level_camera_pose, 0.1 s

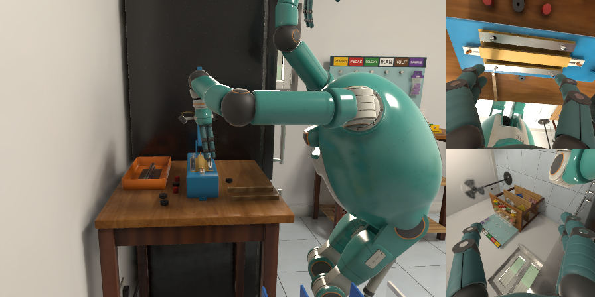R 390 -243 1414, 55 71 43, -73 66 -16, 126, tips 0 -75 146, 12 74 147, -12 74 147. L -53 257 1141, 10 99 2, -16 -1 99, 118, tips 0 68 146, 12 -67 147, -12 -66 147. Base. Camera 381, 0 21 98, 100 -1 0
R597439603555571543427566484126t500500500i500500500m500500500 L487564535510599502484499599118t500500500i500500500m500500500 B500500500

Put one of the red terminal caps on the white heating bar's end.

L478564528508600501486500599102t500491499i500511499m500511499
